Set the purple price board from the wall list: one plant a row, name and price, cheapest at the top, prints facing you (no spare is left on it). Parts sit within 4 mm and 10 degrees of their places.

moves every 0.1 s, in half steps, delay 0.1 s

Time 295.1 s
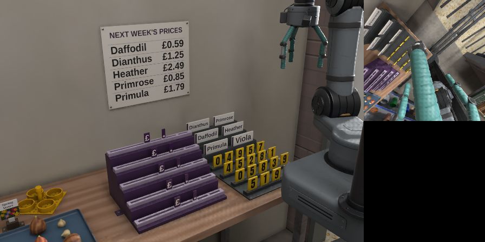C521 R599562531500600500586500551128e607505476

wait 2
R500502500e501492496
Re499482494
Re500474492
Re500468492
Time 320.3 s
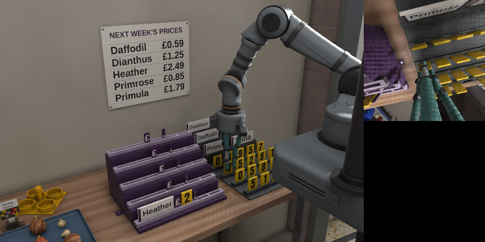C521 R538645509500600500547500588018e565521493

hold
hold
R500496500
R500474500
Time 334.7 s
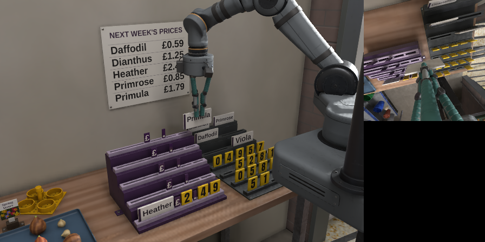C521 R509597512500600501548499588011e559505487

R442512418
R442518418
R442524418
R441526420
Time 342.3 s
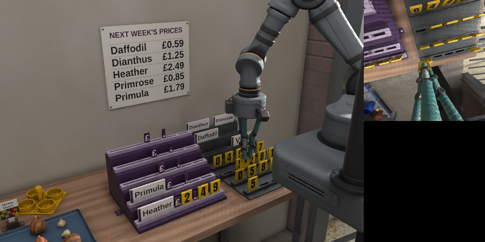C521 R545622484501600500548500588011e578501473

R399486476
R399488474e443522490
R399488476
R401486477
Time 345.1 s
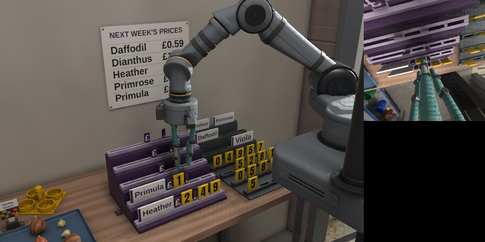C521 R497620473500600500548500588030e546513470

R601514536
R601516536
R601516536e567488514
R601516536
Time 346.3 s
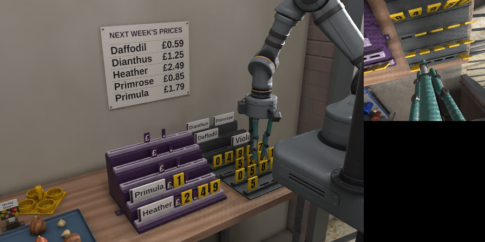C521 R562628496500600500548500588030e587503481

R601516536e562506517
R601516536e563506520
R601514536
R597516535502500498500
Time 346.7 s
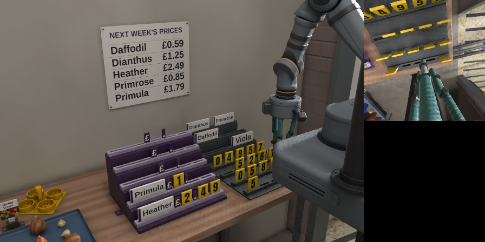C521 R584631504500600499548501588030e600504486

R576524526
R550528517
R523518509
hold
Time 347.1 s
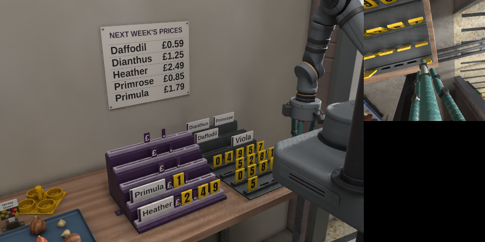C521 R601636510499600500548500588030e610507492

hold
hold
R500520500
R500540500500500500492
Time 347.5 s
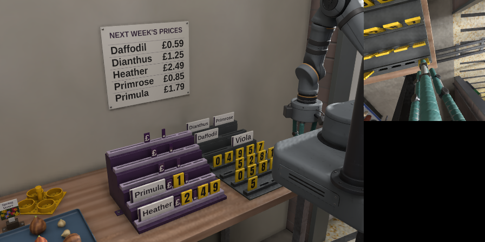C521 R602637510500600500548500588030e610507492

R500538500
R500526500
R500512500
hold
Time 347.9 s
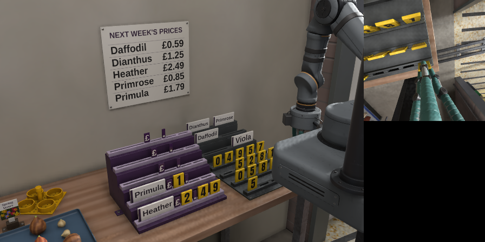C521 R602644510500600500548500588022e608513497

hold
R500500500500500500478
hold
hold
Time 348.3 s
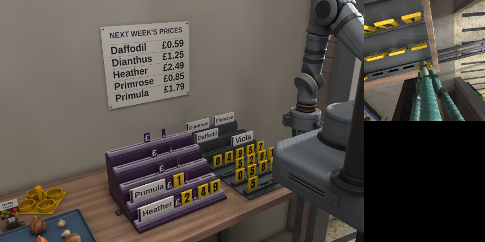C521 R602645510500600500548500588018e608514497

hold
hold
hold
R498486500
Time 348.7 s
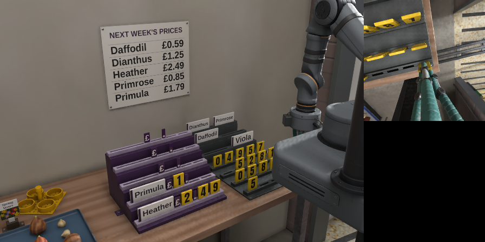C521 R602645510500600500548500588012e608514497

R498460500
R481442494
R448442483
R418454472
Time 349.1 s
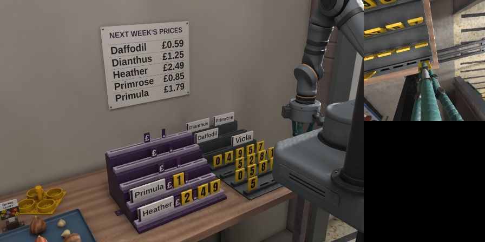C521 R599635509500600501548499588011e609507492

R400468469e444484466
R397478466e443496470
R395482465
R395482465
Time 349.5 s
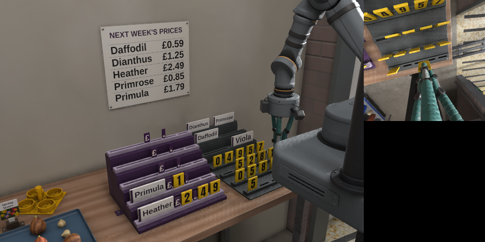C521 R577628502501600501548499588011e598502484

R395482465
R395482465498500502500
R397482466
R397480466
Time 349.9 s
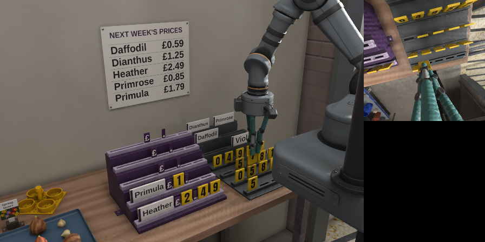C521 R554624495501600500548499588011e585502479

R396480468
R396482468
R396482468e444516486
R397482466e442516486
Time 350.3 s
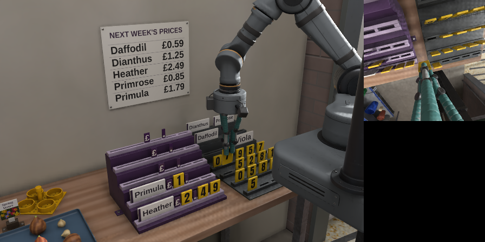C521 R531620487501600500548500588011e571503476

R397482466e437518487
R408490472
R431504477
R460512487
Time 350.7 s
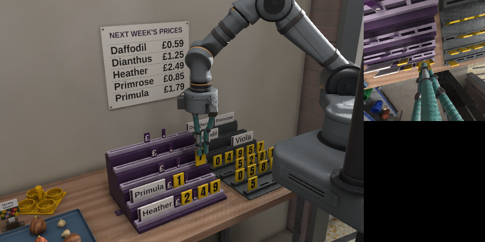C521 R508618480501600500548499588011e555509473

R484506497
R498500500
hold
hold
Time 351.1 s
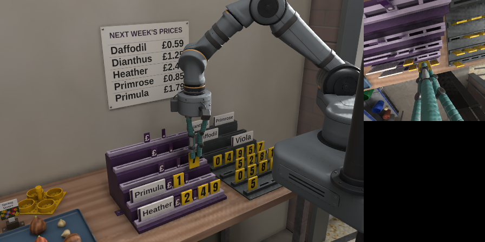C521 R506619479500600500548500588011e553510473

R500540500
R502574502
R502570502
R500546500
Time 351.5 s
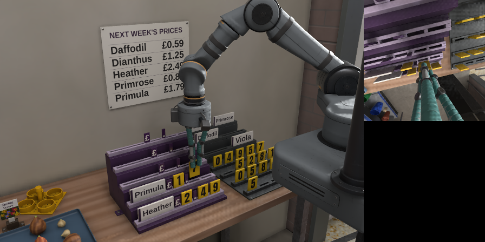C521 R506630479501600500548500588011e549516473

R500528500
R502518500500500500510
R500510500
hold
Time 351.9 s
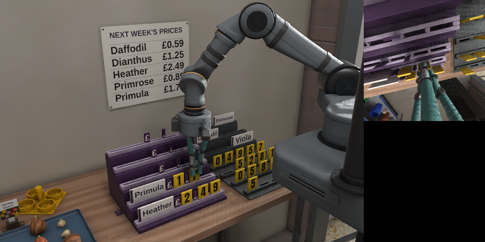C521 R507635479501600500548500588015e547518474

R500500500
R500494500500500502508
R500474500
R502450500
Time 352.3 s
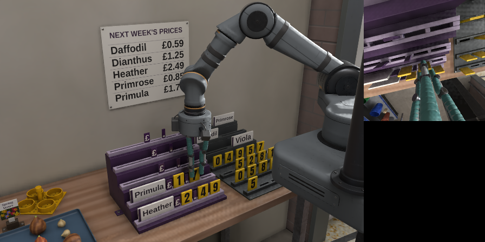C521 R507634479500600500548500588028e547518474

R511430504
R524424511
R553454528500500498500
R579494541
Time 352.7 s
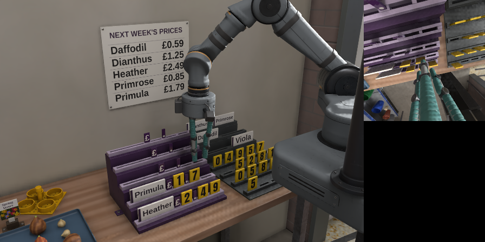C521 R513619482500600500548500588030e558507474

R590516548e561490519
R590518546e559496519
R591516544
R590516546
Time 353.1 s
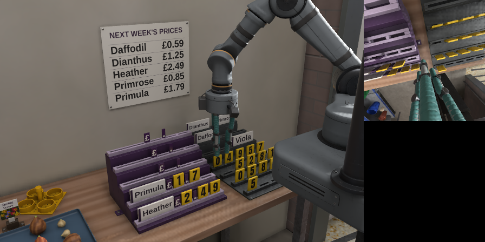C521 R530622491500600500548500588030e568506477

R590518548
R590518548
R590518546
R590516546
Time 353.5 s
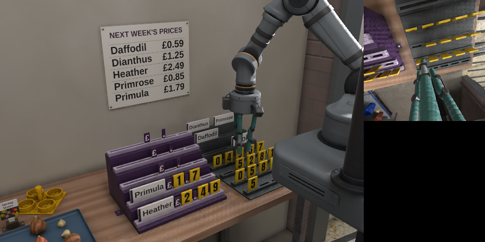C521 R550626502500600500548500588030e579505483

R590516546
R590518546
R590518548
R590516548e556512526
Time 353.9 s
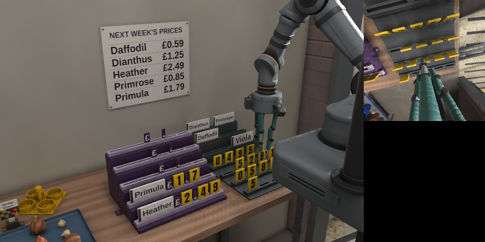C521 R570629512500600499548501588030e591505489

R590516546
R587518543
R566526535
R542528523502500498500
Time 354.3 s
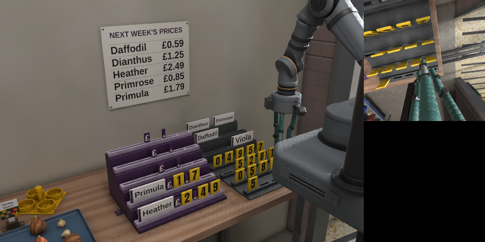C521 R589634522499600499548501588030e603508496

R520518510
R505506503
hold
hold
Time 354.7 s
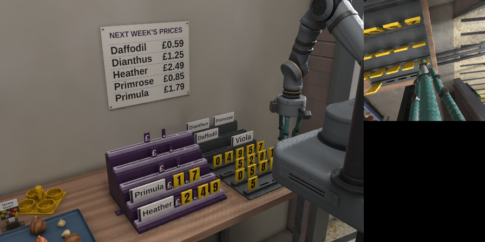C521 R593637524500600500548500588030e606511499

R500520500
R500538500500500500492
R500538500
R500526500
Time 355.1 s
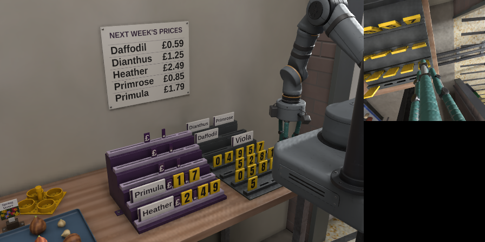C521 R593642524500600500548500588029e604514501

R500512500
hold
hold
R500500500500500500478
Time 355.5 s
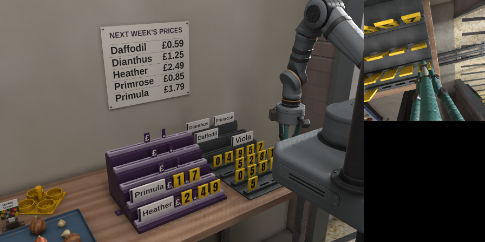C521 R593645524500600500548500588022e604517503

hold
hold
hold
hold
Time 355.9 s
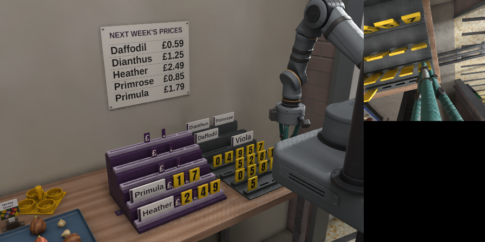C521 R593645524500600500548500588012e604517503

hold
R500494500
R500474500
R498450500
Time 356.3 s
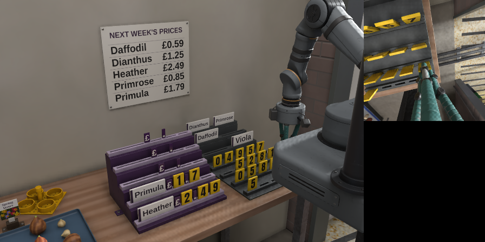C521 R593642524500600500548500588011e604515502

R495424497
R488412491
R457432479
R428462464e469478461
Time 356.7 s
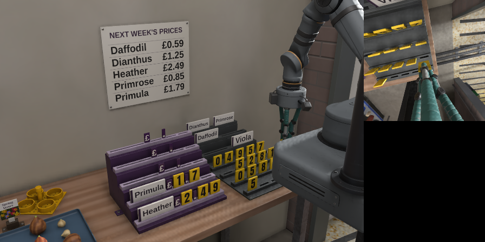C521 R591627523500600501548499588011e607505495

R409480456
R406486453
R408490454
R408490454
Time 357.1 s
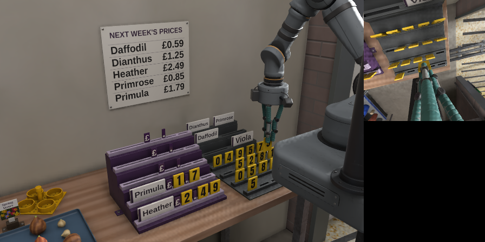C521 R569622512501600501548499588011e594502486

R408488454
R408488454
R408490454
R408490454
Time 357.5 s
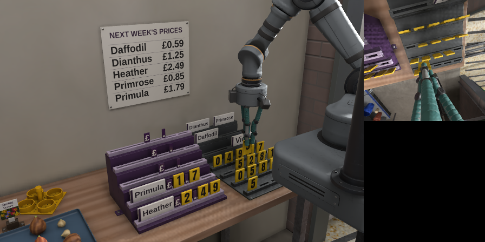C521 R551620503501600501548499588011e585501483

R408488454
R410488454
R410490454e447516481
R411492457
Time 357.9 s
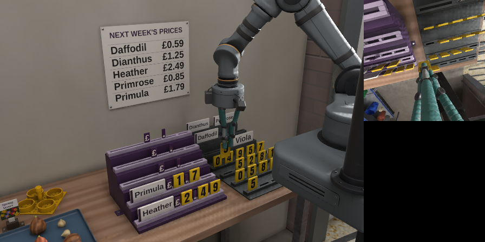C521 R528617491501600501548499588011e569504477

R432504465
R454514478
R476512489
hold
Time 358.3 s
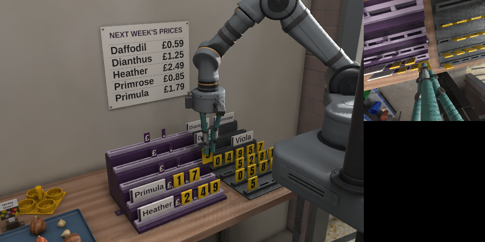C521 R517618486501600501548499588011e561507475

hold
hold
R502538500
R502574502
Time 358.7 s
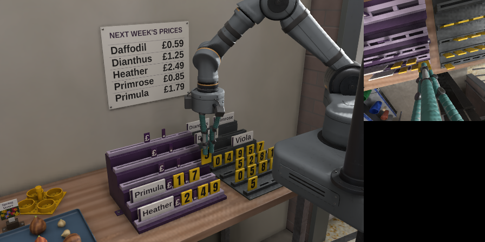C521 R517622485500600500548499588011e559509476

R500570502
R500544500
R502526500
R502518500500500502510
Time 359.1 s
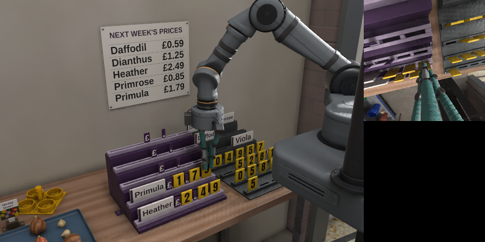C521 R517633486501600500548499588011e555514477

hold
R500504500
hold
R500496500500500500509
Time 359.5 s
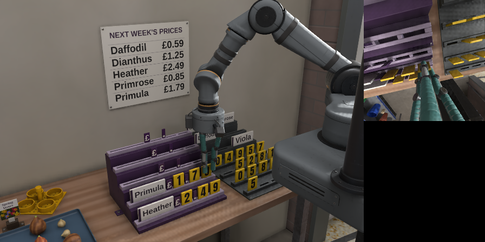C521 R517635486500600500548500588022e554516477

R500474500
R500448502
R501424506
R500414518
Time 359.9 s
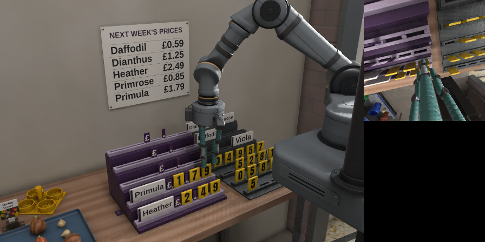C521 R517627486499600500548500588030e557512477

R497428551
R497448581
R496462595
R495468599
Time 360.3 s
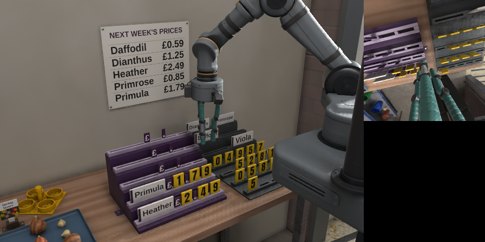C521 R516612499500600500548500588030e563505481

R495476599e496520548
R497484600
R499498602
R496512604
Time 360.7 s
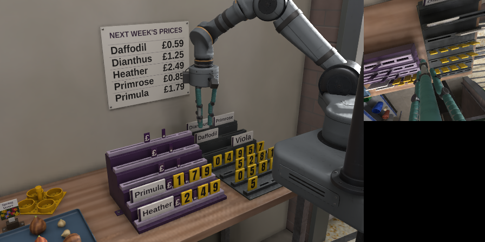C521 R516607521500600499548501588030e562509491

R495518601
R495518601
R495516601
R495518601
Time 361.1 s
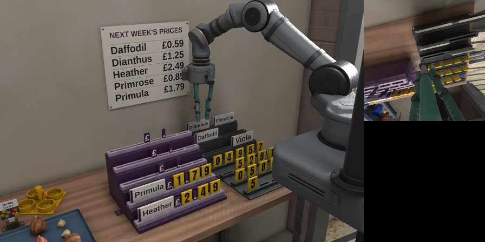C521 R515611543500600499548501588030e557517505

R494520603
R495522599
R497528573
R497532544
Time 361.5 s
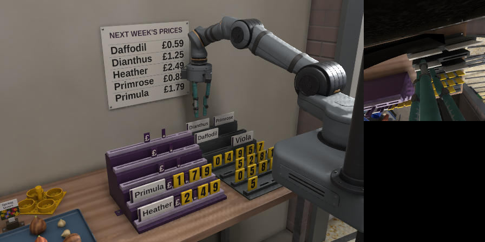C521 R514616566500600498548501588030e549535520

R497518522
hold
R498500502
hold
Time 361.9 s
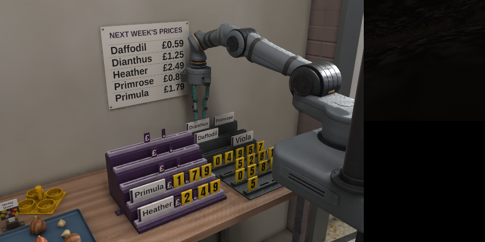C521 R514619569500600499548500588030e547539521

hold
hold
R500520500
R500540500500500500492
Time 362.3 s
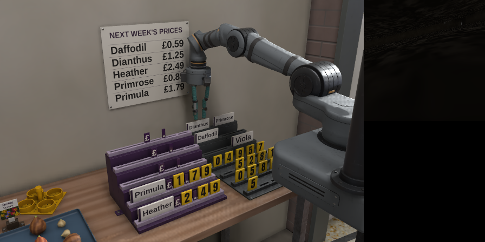C521 R513620569500600500548500588030e547540521

R500540500
R500526502
R500514500
hold
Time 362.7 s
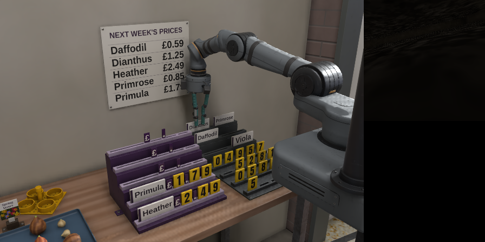C521 R514627569500600500548500588022e547543522

hold
R500498500502500500478
hold
R500500500500500500500
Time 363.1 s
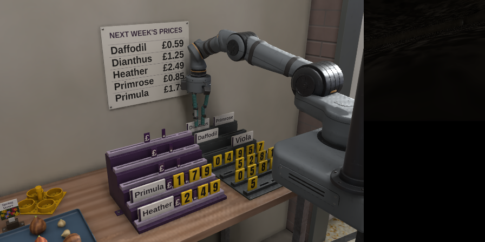C521 R513627569500600500548500588018e548542522

hold
hold
hold
R500496500
